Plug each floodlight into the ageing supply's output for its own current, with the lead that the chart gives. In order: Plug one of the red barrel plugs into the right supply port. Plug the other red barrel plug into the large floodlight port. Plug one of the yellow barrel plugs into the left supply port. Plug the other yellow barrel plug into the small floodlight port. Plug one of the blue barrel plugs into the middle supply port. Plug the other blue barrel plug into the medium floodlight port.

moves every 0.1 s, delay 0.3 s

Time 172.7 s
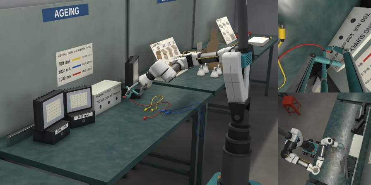C517 R487686818440573531434432533034t500553654i508502698m492502699e581639871

hold
hold
hold
hold
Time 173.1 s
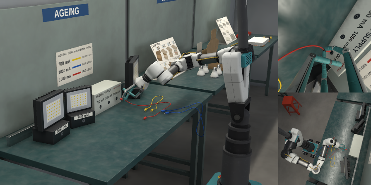C517 R482690821440574532435432535034t500553654i508502698m492502699e581640870

R499498502499500499500
R497498504499500498500
R495497508498501496500
R493496509498501496500e499492502
R494497508498501496500
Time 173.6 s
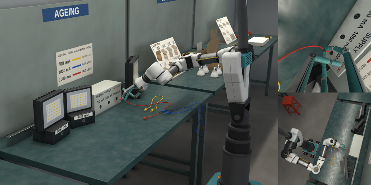C517 R482690821440573532435432534034t500553654i508502698m492502699e581641870

R495498507
R497499504
R497499502
hold
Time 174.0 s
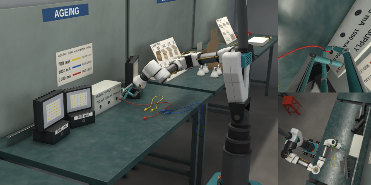C517 R480690824443576531433435536034t500553654i508502698m492502699e581639870

R499499500
hold
hold
hold
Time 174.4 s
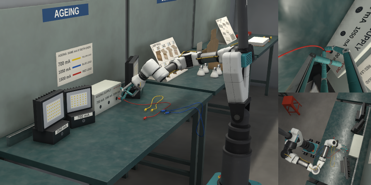C517 R479690825444577531432436537034t500553654i508502698m492502699e581638871

hold
R500500500
R500501501
R499502502
R499501502
R498501502
R497500502
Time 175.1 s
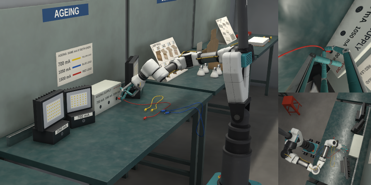C517 R479690826444577530432436537034t500553654i508502698m492502699e581638871

R496499502
R496498502
R495497502
R494497502
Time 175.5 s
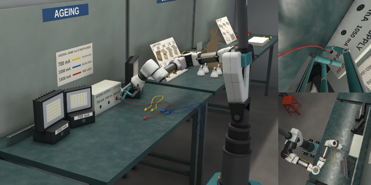C517 R478691827444577531432436537033t500553654i508501698m492502698e581638871

R493496503
R493496503
hold
hold
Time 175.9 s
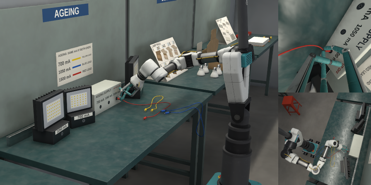C517 R477690827444577530432436537034t500553654i508498698m492499698e581638871

hold
hold
R497498502
R496497502
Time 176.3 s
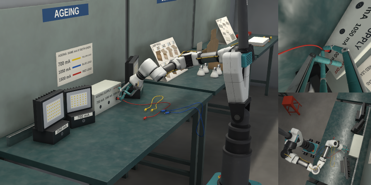C517 R476690828444577530432437537035t500553654i508495697m492496697e581638870

R494497502
R493496503
R492496504
R492496505
R492496506
R491496506
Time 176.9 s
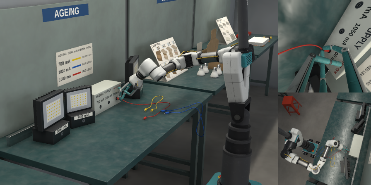C517 R476690828444577530432437537036t500553654i508494696m492494697e580638870

hold
R494498504
R499499501
R502500499
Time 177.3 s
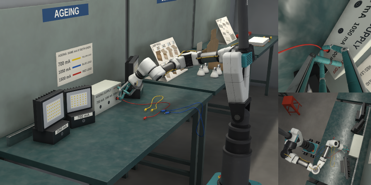C517 R474689828444578530432437537038t500553654i508492696m492492696e580637870

R505502498e502500503
R507503496
R508503496
R507502496
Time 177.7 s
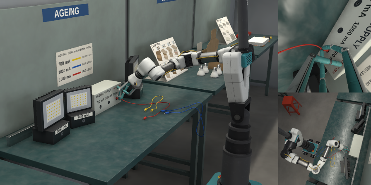C517 R474689829444577530432437537037t500553654i508492696m492492696e580638870

R507501496
R507500496
hold
R504499496
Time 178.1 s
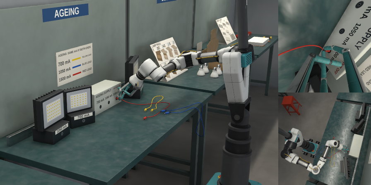C517 R476690828444577530432436537033t500553654i508500698m493500698e581638871

hold
hold
hold
Ri509505500m491505500
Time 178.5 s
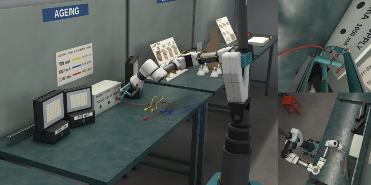C517 R477691828444577531433436537034t500553654i508502699m493503699e581638871

Ri511506499m489506499
Ri510505498m490505498
Ri508505500m492504500
Ri501502501m499501501
Ri498501502m502500502
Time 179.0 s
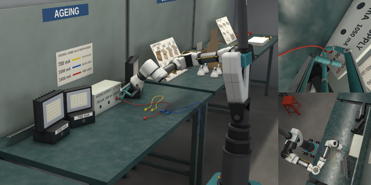C517 R477691827444577531432436537041t500553654i512505698m488507698e581638871

Ri496500502
Rm502499501
hold
hold
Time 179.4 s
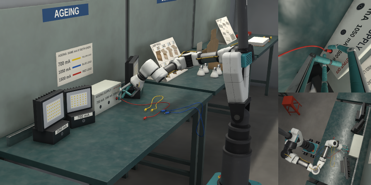C517 R478691827444577531432436537050t500553654i518509698m482510699e581638871

hold
R505491497
R510483494
R519473489
R527469487500499500500e503487508
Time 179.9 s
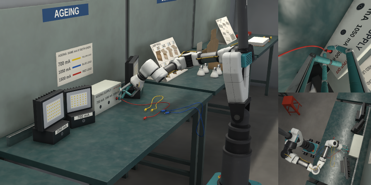C517 R478691827444577531432436537047t500553654i515509699m484509700e581638871

R532471491500493500500
R534477500500486499500
R531487512500478499500
R526494521500474499500
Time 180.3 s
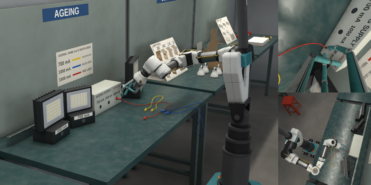C517 R483683824443577530432436536047t500553654i515509699m484509700e581636872

R521499523500474500500
R517501522500476500500
R513501517500481500500
R509500512500485500500e529494521
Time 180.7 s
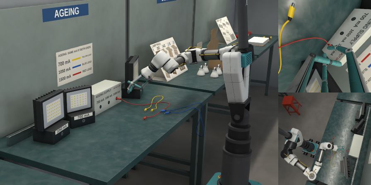C517 R492679827439577517426437521047t500553654i515509699m484509700e591634883

R505500507
R503500503500495500500
R501499500
hold
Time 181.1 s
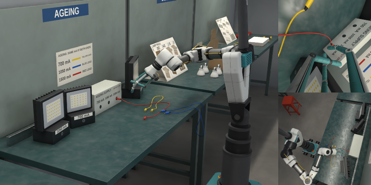C517 R496680832437577504423436505047t500553654i515509699m484509700e603633893

hold
B499500501
B493504508
B481511522
B468519536
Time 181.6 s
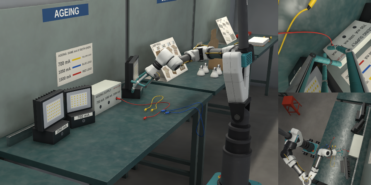C517 R496680832436577502423436503047t500553654i515509699m484509700e606632895

B457525548
B451529555
B448529558
B451527556
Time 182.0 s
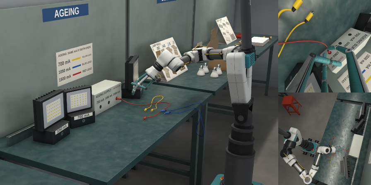C517 R497680818436577498423436499047t500553654i515509699m484509700e602632885

B458523548
B468517536
B481510521
hold
